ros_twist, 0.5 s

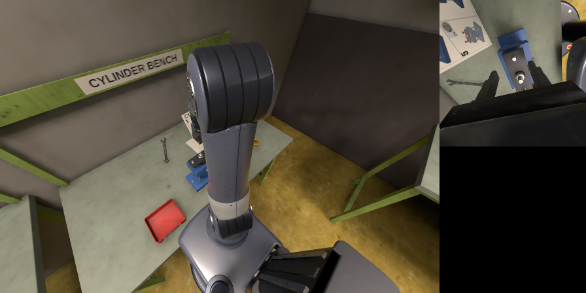R 359 -139 240, 0 -1 -100, -100 3 0, 61. Base. Camera -4 102 780, 46 -42 -78, -68 -73 0

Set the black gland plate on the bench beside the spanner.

twist: {linear: {x: -0.013, y: 0.063, z: -0.064}, angular: {x: 0.01, y: 0.00, z: 0.02}}
gripper: {position: 0.061}
cmd_vel: {linear: {x: 0.000, y: 0.000}, angular: {z: 0.000}}
